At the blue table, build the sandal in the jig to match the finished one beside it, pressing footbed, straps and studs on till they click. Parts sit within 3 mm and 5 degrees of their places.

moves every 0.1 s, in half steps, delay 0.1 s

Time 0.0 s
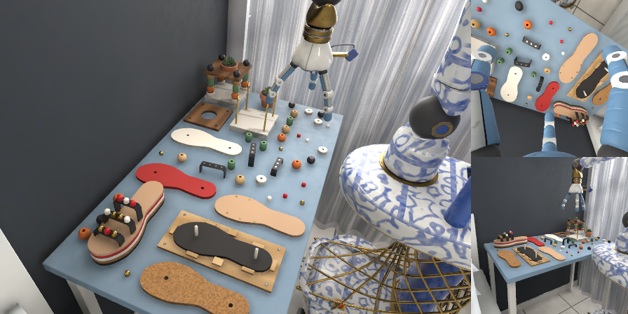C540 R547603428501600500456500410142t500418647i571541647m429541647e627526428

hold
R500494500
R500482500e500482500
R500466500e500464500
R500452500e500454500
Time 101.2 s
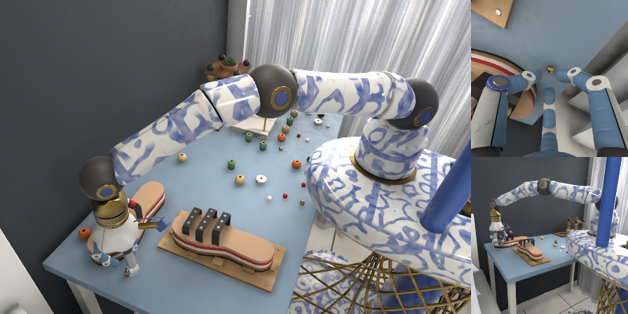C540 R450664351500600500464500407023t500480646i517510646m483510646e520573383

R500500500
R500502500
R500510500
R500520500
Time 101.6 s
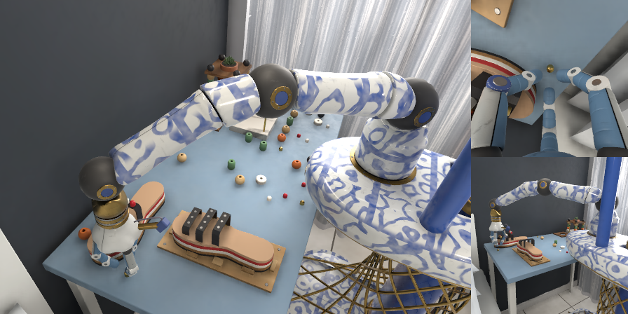C540 R450664351500600500464500407023t500480646i517510646m483510646e520573383

R500532500
R500538500
R502536499
R502526499
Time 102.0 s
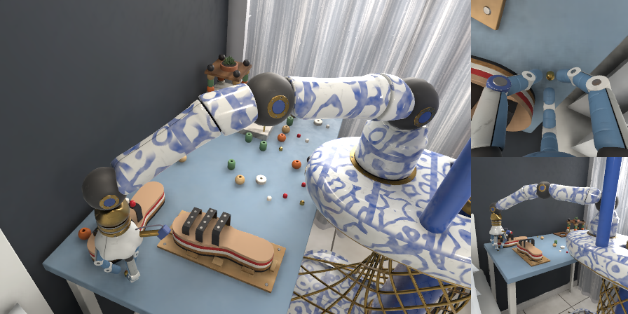C540 R450671351500600500464500407023t500480646i517510646m483510646e519577383

R500514500
hold
Rt500504500i497498500m504498500
hold
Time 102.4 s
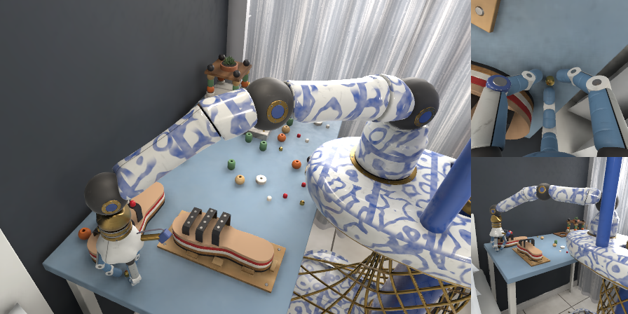C540 R450673351500600500464500407023t500480646i517510646m483510646e519579382

Rt500504500
R500504500500498500500t500504500i497498500m504498500
Rt500504500i497498500m504498500
Rt500504500i497498500m504498500
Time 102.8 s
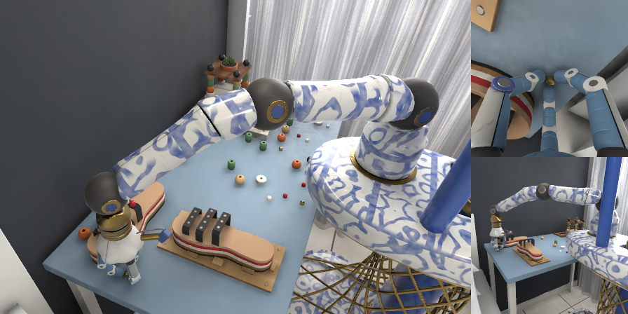C540 R450673351500600500465500406014t500485646i513508646m487507646e519579382

Rt500504500i496498500m504498500
Rt500504500i500501500m500501500
Rt500502499i497499498m504498498
Rt500502498i495497497m505497497
Rt500503498i494496497m506496497
hold
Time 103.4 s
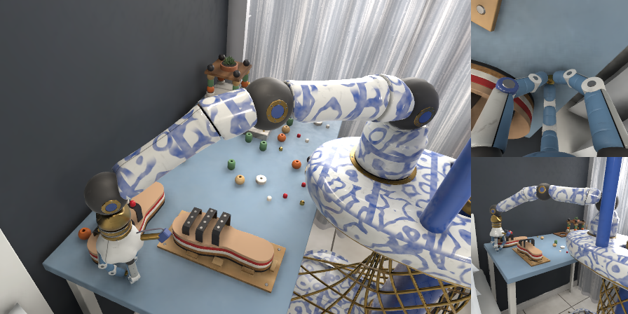C540 R450673351500600500465500406010t500488646i512507646m489506646e519579382

Ri495497498
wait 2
R502488499
R505472503
R522452514
R542440530500502500500m505498498
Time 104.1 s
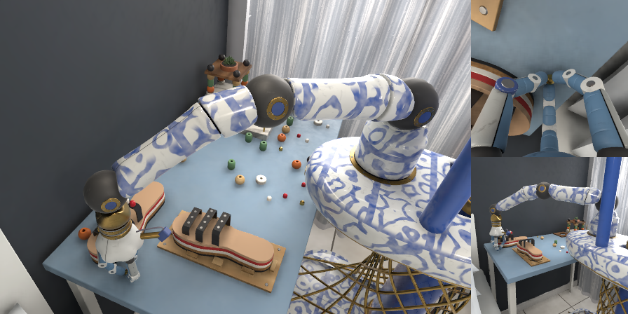C540 R450672351500600500465500406009t500488646i512506646m489506646e519577383

R562438546500504500500
R576442557
R584446560499502498500
R584450560501504497500
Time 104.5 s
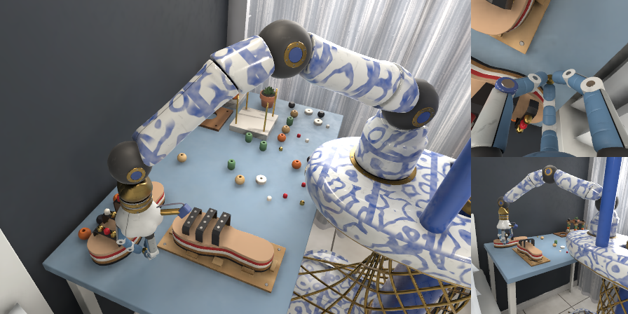C540 R462659359499600500464500407009t500488646i512506646m489506646e525553390

R581458557
R572468551501502497500
R553484537
R531496523
